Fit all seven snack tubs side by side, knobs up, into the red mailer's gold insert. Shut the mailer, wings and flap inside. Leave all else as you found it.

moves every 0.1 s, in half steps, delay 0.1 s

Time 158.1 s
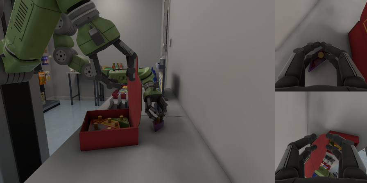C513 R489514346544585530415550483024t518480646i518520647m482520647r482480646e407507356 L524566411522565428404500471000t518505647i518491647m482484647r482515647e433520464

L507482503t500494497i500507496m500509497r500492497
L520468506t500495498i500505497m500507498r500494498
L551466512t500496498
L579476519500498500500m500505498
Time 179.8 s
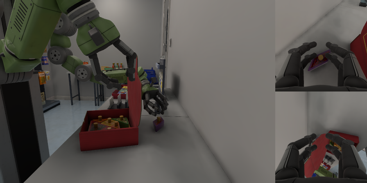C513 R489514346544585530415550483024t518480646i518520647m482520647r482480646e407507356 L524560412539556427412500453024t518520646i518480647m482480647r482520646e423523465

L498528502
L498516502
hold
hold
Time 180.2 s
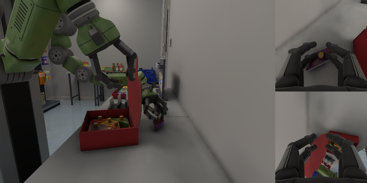C513 R489514346544585530415550483024t518480646i518520647m482520647r482480646e407507356 L524566412539556427412500453024t518520646i518480647m482480647r482520646e423524465

hold
Lt500495500i500505500m500505500r500495500
hold
Li500505500m500505500
Lt500495500i500505500m500505500r500495500
Li500505500m500505500r500495500
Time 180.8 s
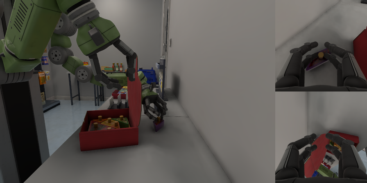C513 R489514346544585530415550483024t518480646i518520647m482520647r482480646e407507356 L524566412539556427412500453015t518515646i518484647m482484647r482516647e423524465

Lt500496500i500505500m500501500r500498500
Lt500495500i500506500r500500499
Li500506500m500500499r500500499
Lt500495500i500506499
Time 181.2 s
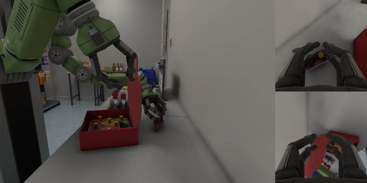C513 R489514346544585530415550483024t518480646i518520647m482520647r482480646e407507356 L524566412539556427412500453005t518510646i518490647m482485647r482515647e423524465

Lt500495500i500504500
Lt500498498i500505497m500506498r500494498
Lt500498498m500507498
L500490500500502500500i500505497
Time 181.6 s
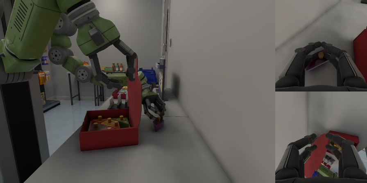C513 R489514346544585530415550483024t518480646i518520647m482520647r482480646e407507356 L524566412539556427412500453000t518506647i518493647m482485647r482515646e423524465

L505476497500506500500t500498499
L519470492500512500500
L538476486500522500500
L551486480500530500500
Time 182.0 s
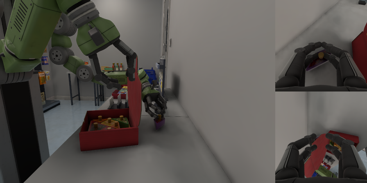C513 R489514346544585530415550483024t518480646i518520647m482520647r482480646e407507356 L526563411536556425410500457000t518507646i518494646m482486646r482515646e427522465

L556492473500534500500
L551500469500532500500
L543502469500528500500
L533508471502524500500
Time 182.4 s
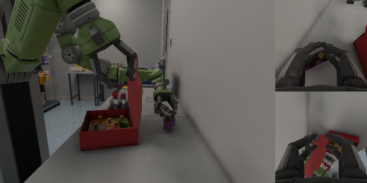C513 R490514346544585530415550483024t518480646i518520647m482520647r482480646e407507356 L537562406517556419402499479000t518507646i518494646m482486646r482515646e450512463

L522514479502516498500
L512518489502510498500
hold
hold
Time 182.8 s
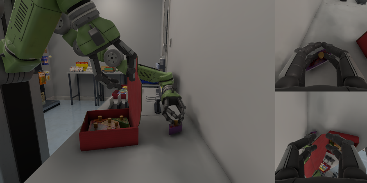C513 R489514346544585530415550483024t518480646i518520647m482520647r482480646e407507356 L542566401506556417400500492000t518507646i518494646m482486646r482515646e467500460

L496498503
hold
hold
Li500503499m500505499
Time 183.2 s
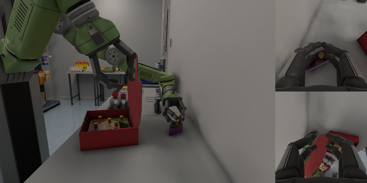C513 R489514346544585530415550483024t518480646i518520647m482520647r482480646e407507356 L542566401506557418400500493000t518507646i518494646m482486646r482515646e468499460

Lt500502500i500498500m500502499r500498499
Lt500509501i500491501m500497500r500502500
Lt500512501i500487501m500494500r500505500
Li500488500m500494500r500505500
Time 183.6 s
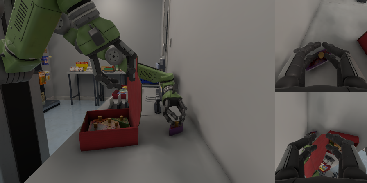C513 R489514346544585530415550483024t518480646i518520647m482520647r482480646e407507356 L542566401506557418400500492006t518512646i518490646m482485646r482516646e468499460

Li500492500
Lm500498500
hold
L496494501
